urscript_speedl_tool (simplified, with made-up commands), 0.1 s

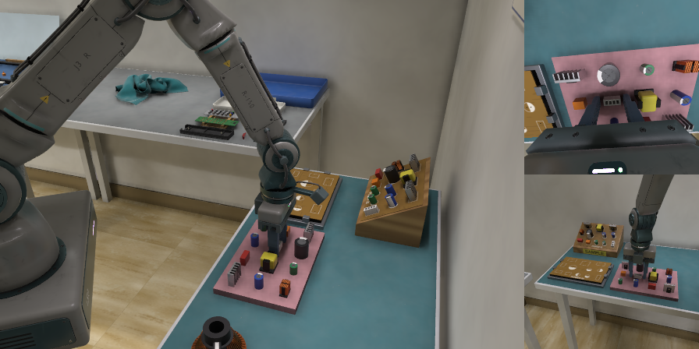R 25 587 735, 0 100 0, -34 0 -94, 42. Camera 616, -1 49 87, 100 2 0

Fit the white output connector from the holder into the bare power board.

speedl(in_tool([0.000, 0.000, 0.000, 0.00, 0.00, 0.00]), a=5)
rq_move(251)
